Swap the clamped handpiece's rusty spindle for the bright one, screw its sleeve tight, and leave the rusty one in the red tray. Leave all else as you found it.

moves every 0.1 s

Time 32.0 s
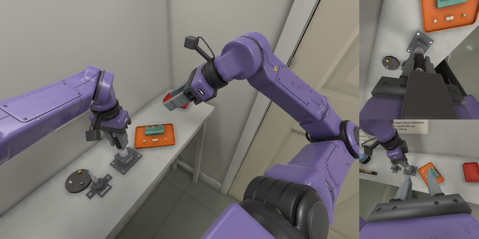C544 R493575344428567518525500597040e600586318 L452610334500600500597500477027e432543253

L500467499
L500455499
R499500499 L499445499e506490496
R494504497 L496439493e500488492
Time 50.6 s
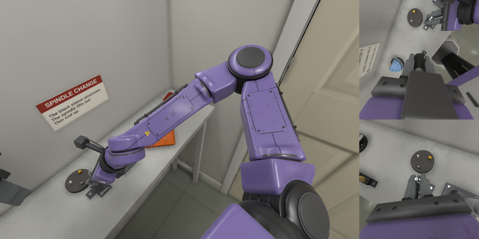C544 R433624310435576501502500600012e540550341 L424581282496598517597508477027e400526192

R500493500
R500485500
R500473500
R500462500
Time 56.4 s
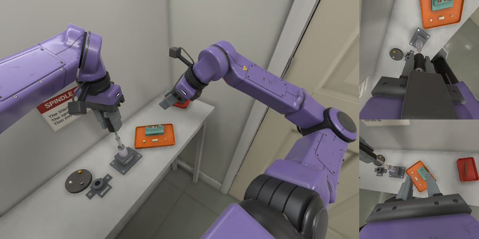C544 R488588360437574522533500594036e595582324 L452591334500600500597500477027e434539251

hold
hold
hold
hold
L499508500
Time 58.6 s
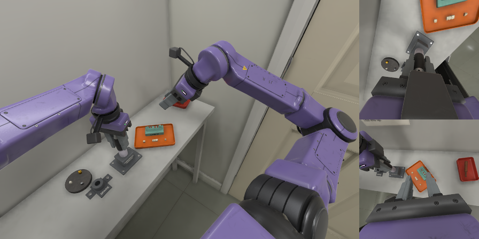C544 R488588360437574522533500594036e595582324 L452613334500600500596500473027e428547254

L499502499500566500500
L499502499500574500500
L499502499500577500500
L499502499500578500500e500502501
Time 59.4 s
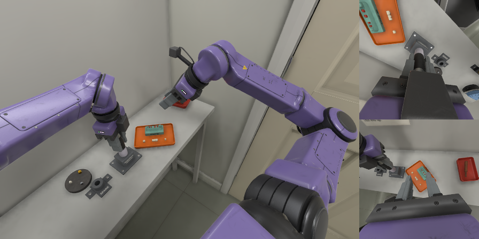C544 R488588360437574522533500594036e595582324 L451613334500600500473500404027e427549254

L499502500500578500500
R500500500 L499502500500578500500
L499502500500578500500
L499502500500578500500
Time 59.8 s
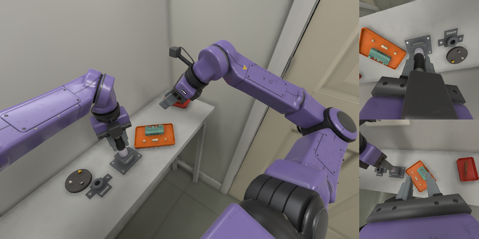C544 R488588360437574522533500594036e595582324 L451613334500600500411500455027e426550255

L499502500500578500500
L499502500500578500500
L499502500500579500500
L500502500500579500500e499500500
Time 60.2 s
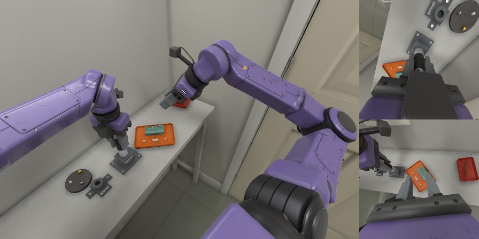C544 R488588360437574522533500594036e595582324 L451613334500600500407500536027e426551255

L500502500500578500500
L500502500500578500500
L500502500500578500500
L500502500500578500500
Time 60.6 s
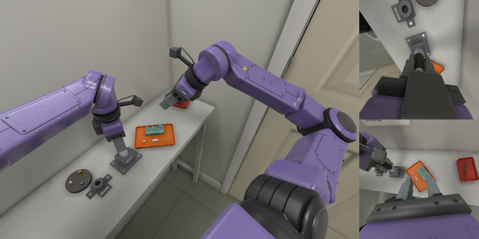C544 R488588360437574522533500594036e595582324 L451613334500600500465500594027e425551255

L500502500500578500500
L500502500500578500500
L500502500500579500500
L500502499499575500500
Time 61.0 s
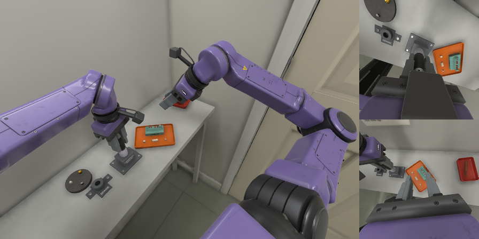C544 R488588360437574522533500594036e595582324 L451613334500600500546500589027e425552255

L500502499499555500500
L500502499499532500511
hold
L500502500500505500500
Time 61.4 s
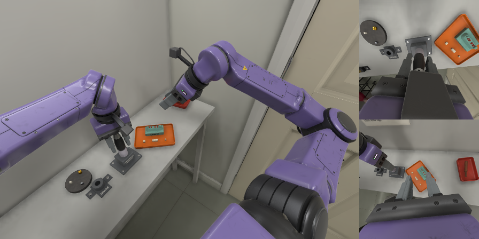C544 R488588360437574522533500594036e595582324 L452614334500600500581500558038e425552255

hold
L500500500500497500500
L500500500500477500500
L499500500500454500500e502497499
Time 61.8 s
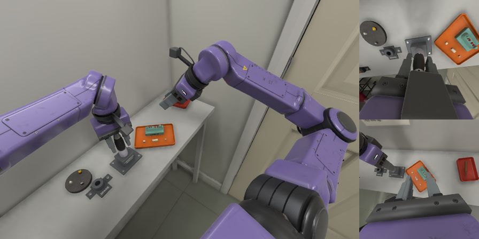C544 R488588360437574522533500594036e595582324 L452614334500600500581500559038e425552255

L500500500500436500500
L500499500500427500500
L500499499500424500500
L500499499500423500500
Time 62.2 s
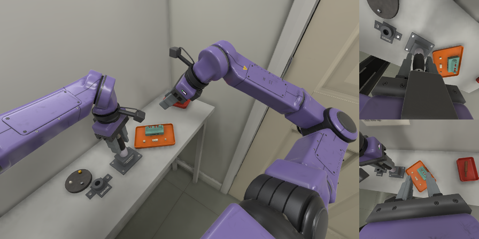C544 R488588360437574522533500594036e595582324 L452614334500600500518500598038e425551255

L499500499500423500500
L500500500500423500500
L500500500500423500500
L500499500500423500500
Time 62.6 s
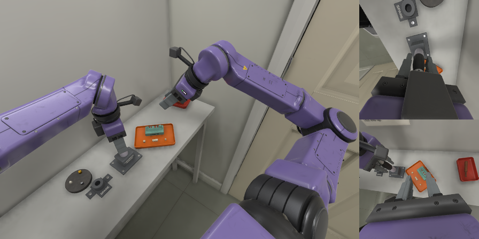C544 R488588360437574522533500594036e595582324 L452614334500600500440500580038e425551255

L500499500500422500500e503496499
L500499500500422501500
L500500500500422501500
L500500500500423500500
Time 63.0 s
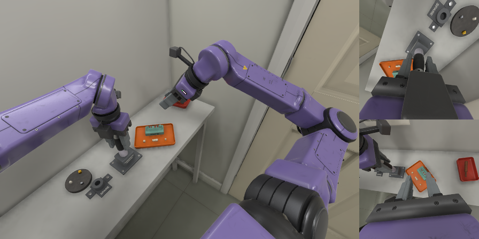C544 R488588360437574522533500594036e595582324 L452613334500600500400500508038e426550255

L500500500500423500500
L499500499500423500500
L500500499500423500500
L500500500500423500500
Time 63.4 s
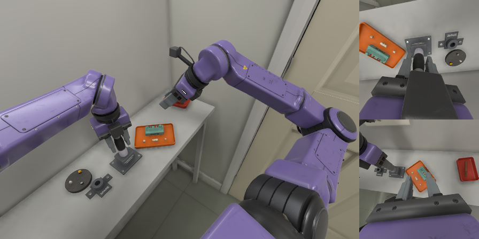C544 R488588360437574522533500594036e595582324 L451613334500600500427500432038e426550254

L500499500500422500500e504495500
L500499500500422500500
L500499500500422500500
L500500499500423500500
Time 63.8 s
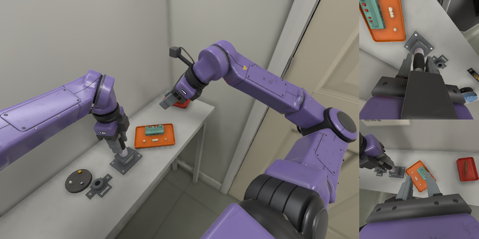C544 R488588360437574522533500594036e595582324 L452613334500600500502500400038e427548254

L500500500500423500500
L500500500500423500500
L500500500500422500500
L500500500500426500500
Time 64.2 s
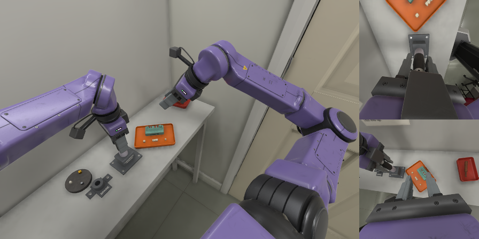C544 R488588360437574522533500594036e595582324 L452613334500600500575500434038e428548254

L500500500500446500500
L500500499500469500500
hold
L500500499500496500462
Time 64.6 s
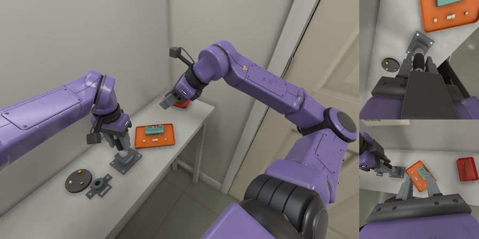C544 R488588360437574522533500594036e595582324 L452613334500600500597500475038e428547254

hold
hold
L500499500
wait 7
L500499500500523500500
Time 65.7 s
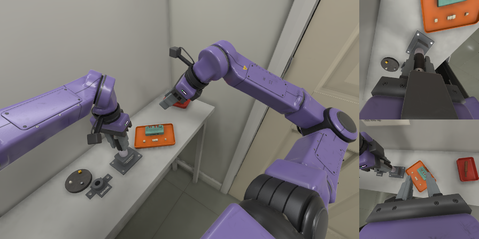C544 R488588360437574522533500594036e595582324 L452613334500600500597500476027e428547254

L500499500500546500500
L500499500500566500500e500501501
L500499500500573500500
L500499500500576500500
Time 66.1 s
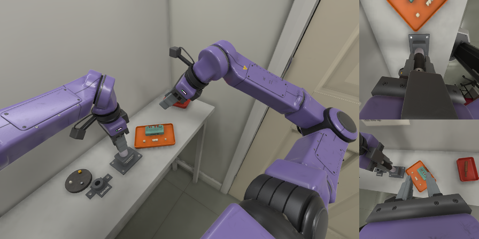C544 R488588360437574522533500594036e595582324 L452613334500600500562500421027e428547254

L500499500500577500500
L500499500500577500500
L500499500500577500500
L500499500500578500500
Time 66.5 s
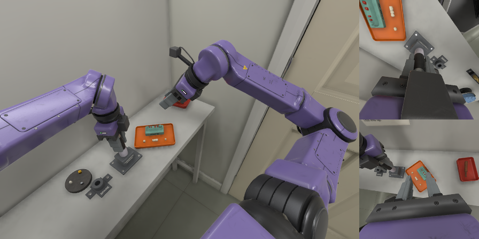C544 R488588360437574522533500594036e595582324 L452613334500600500493500400027e427549254

L500499500500578500500
L500499499500578500500
L500499499500577500500
L500499499500577500500
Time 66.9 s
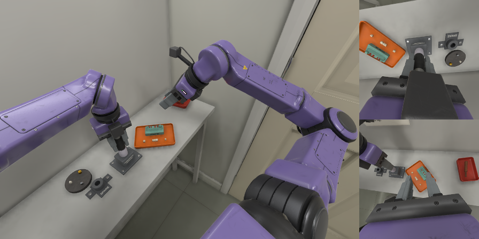C544 R488588360437574522533500594036e595582324 L452613334500600500415500447027e426550254

L500499499500577500500e501499500
L500499499500578500500
L500499499500578500500
L500499499500578500500
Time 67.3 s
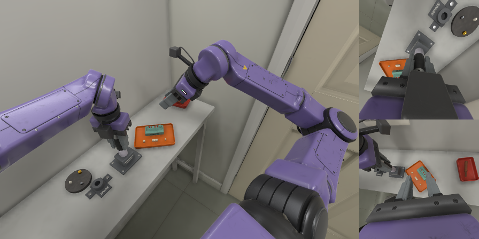C544 R488588360437574522533500594036e595582324 L452613334500600500404500527027e426550254

L499499499500577500500
L499499499500577500500
L499499499500577500500
L499499499500578500500
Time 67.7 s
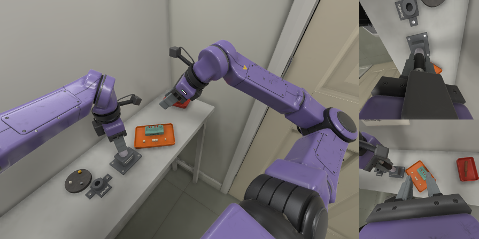C544 R488588360437574522533500594036e595582324 L452613334500600500447500585027e425551254

L499499499500578500500
L499499499500578500500
L499499500500577500500
L499499500500577500500
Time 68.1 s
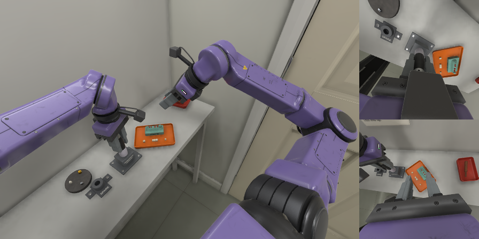C544 R488588360437574522533500594036e595582324 L452614334500600500537500593027e425552255

L499499500500573500500
L499499500500554500500
L499499500500532500511
hold
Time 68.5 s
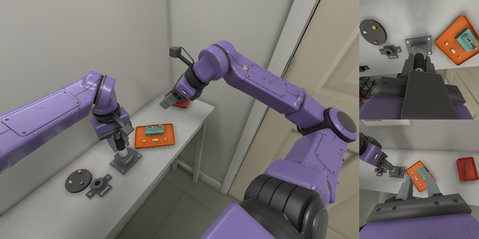C544 R488588360437574522533500594036e595582324 L451613334500600500581500559038e425552255

hold
hold
L501500500500496500500
L500500500500477500500e502497500
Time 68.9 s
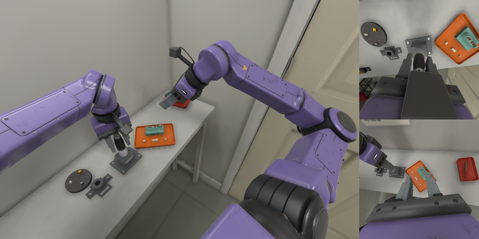C544 R488588360437574522533500594036e595582324 L451613334500600500581500559038e425552255

L500500500500454500500
L500500500500436500500
L500500499500427500500
L500500499500424500500
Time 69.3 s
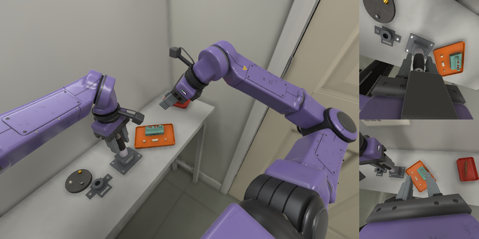C544 R488588360437574522533500594036e595582324 L452614334500600500529500596038e425552255

L500500499500423500500
L500499500500423500500
L500499500500423500500
L500500500500423500500e502496499
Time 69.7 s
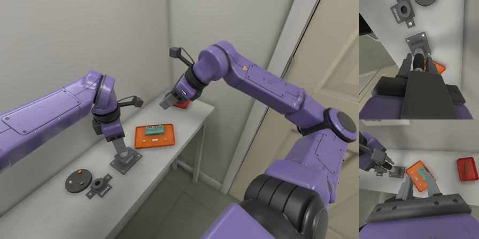C544 R488588360437574522533500594036e595582324 L452613334500600500449500586038e425551255

L500500500500422500500
L500500500500422501500
L500500500500422500500
L500500500500423501500
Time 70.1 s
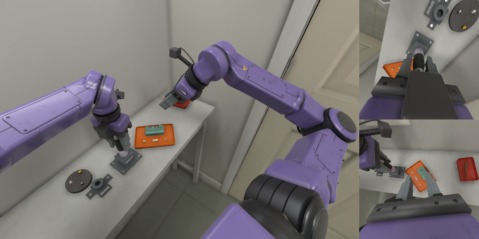C544 R488588360437574522533500594036e595582324 L452614334500600500402500519038e426551255

L500500500500423500500
L500500499500423500500
L500500500500422500500
L500500500500422500500e503496499
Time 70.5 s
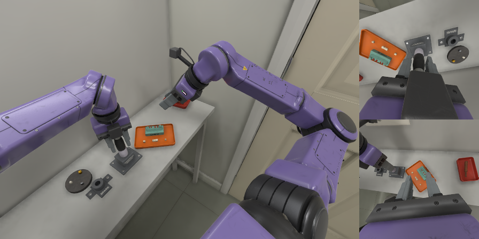C544 R488588360437574522533500594036e595582324 L452614334500600500414500448038e426550255

L499499500500423501500
L499499500500423501500
L500499499500423501500
L500500499500422500500
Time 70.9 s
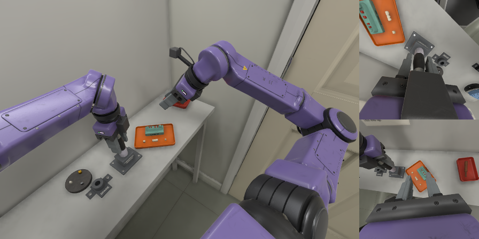C544 R488588360437574522533500594036e595582324 L451613334500600500491500400038e427549254

L500500499500422500500
L500500500500423500500
L500500500500423500500
L500500500500423500500e505495499
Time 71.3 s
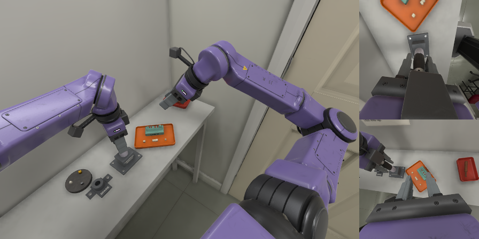C544 R488588360437574522533500594036e595582324 L451614334500600500568500427038e428548254

L500500500500426500500
L500500500500446500500
L500500500500468500500
hold
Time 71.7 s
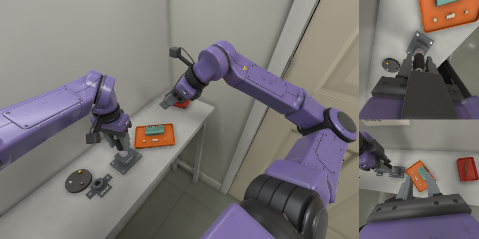C544 R488588360437574522533500594036e595582324 L451614334500600500597500475038e429547254

L500500500500496500462
hold
L500500499500500500500
hold
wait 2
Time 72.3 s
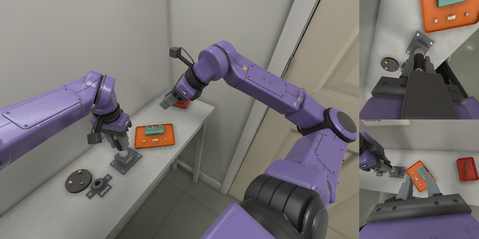C544 R488588360437574522533500594036e595582324 L452614334500600500597500477028e429547254

L500500500500523500500
L500500500500546500500
L500500500500566500500
L499500500500574500500
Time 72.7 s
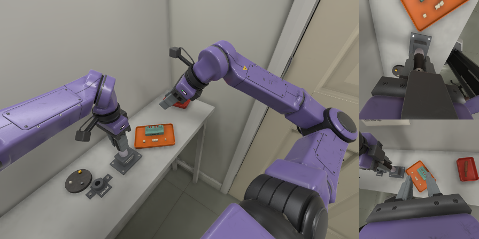C544 R488588360437574522533500594036e595582324 L452614334500600500582500443028e428548254

L499500500500576500500
L499500500500577500500
L499500500500577500500
L499500500500578500500
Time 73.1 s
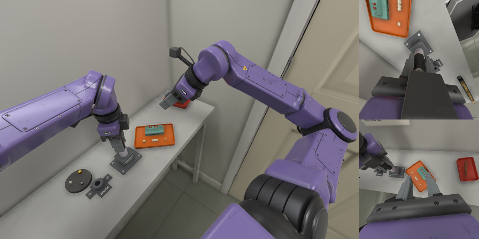C544 R488588360437574522533500594036e595582324 L452614334500600500504500400028e427549254

L499500500500578500500
L499500500500578500500
L499500500500577500500
L499500500500577500500
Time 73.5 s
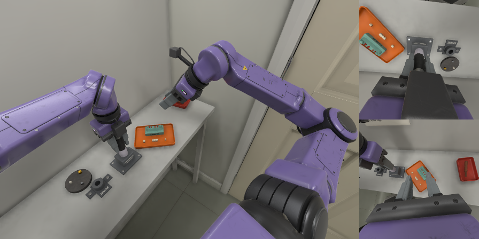C544 R488588360437574522533500594036e595582324 L452614334500600500428500430028e426550254

L499500500500577500500e500500500
L499500500500577500500
L499500500500578500500
L499500500500578500500
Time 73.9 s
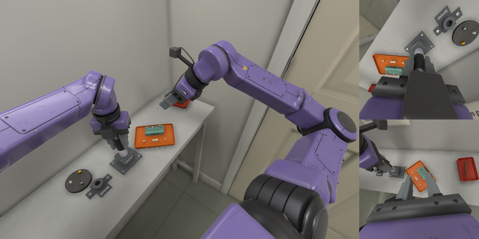C544 R488588360437574522533500594036e595582324 L451614334500600500400500507028e426550254

L500500500500578500500
L500500500500577500500
L500500500500577500500
L500500500500577500500
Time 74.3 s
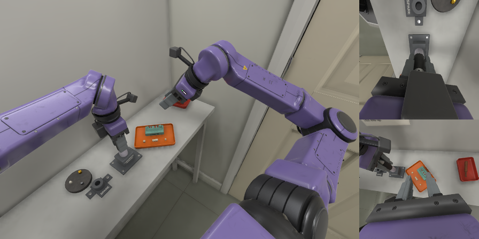C544 R488588360437574522533500594036e595582324 L452614334500600500430500572028e425551255

L500500500500578500500
L500500500500578500500
L500500500500578500500
L500500500500577500500
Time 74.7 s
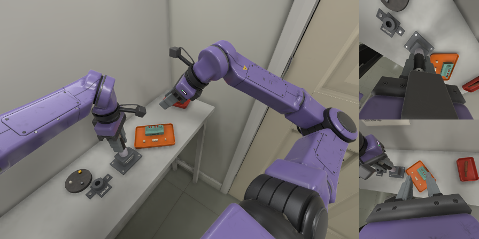C544 R488588360437574522533500594036e595582324 L452614334500600500517500599028e425552255

L500500500500577500500
L500500500500573500500e502498500
L500500500500554500500
L500500500500532500510
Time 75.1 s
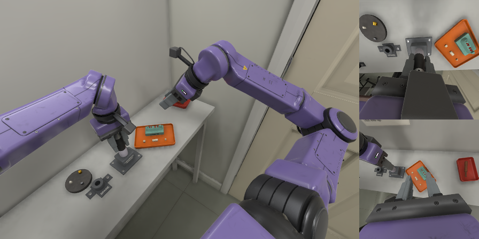C544 R488588360437574522533500594036e595582324 L452614334500600500578500563028e425552255

hold
hold
hold
L500500499500496500500
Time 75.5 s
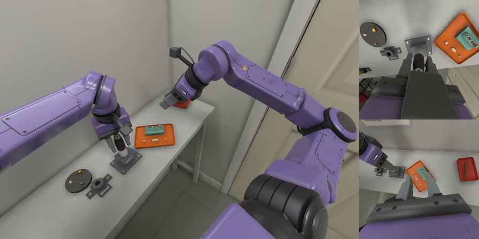C544 R488588360437574522533500594036e595582324 L452614334500600500582500557038e425552255

L500500499500477500500
L499500499500454500500
L499500500500436500500
L500499500500427500500
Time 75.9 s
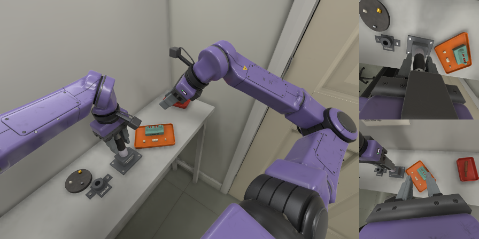C544 R488588360437574522533500594036e595582324 L451614334500600500548500588038e425552255

L500499500500424500500
L500500500500423500500
L500500500500423500500
L500500500500423500500
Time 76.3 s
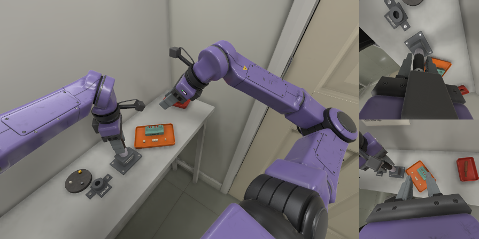C544 R488588360437574522533500594036e595582324 L451614334500600500467500594038e425551255

L500500500500423500500
L500500500500423501500e504496500
L500500500500422501500
L500500500500422500500
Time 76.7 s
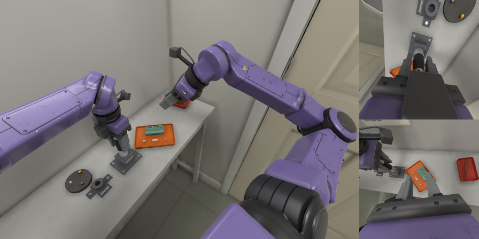C544 R488588360437574522533500594036e595582324 L452614334500600500408500539038e426551255

L500500499500422500500
L500500499500423500500
L500500499500423500500
L500500500500423500500
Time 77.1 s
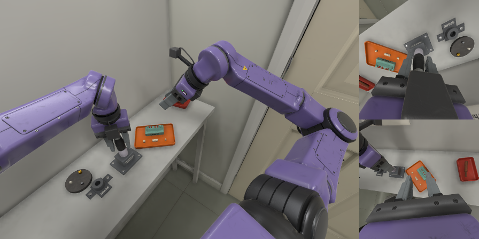C544 R488588360437574522533500594036e595582324 L452614334500600500409500458038e426550254

L500500500500422500500
L499499500500422500500e503496499
L500499500500422500500
L500499500500423500500
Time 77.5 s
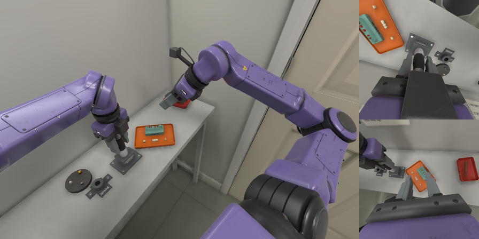C544 R488588360437574522533500594036e595582324 L451614334500600500471500404038e426549254

L500500500500423500500
L500500500500423500500
L500500499500423500500
L500500499500423500500e504495500
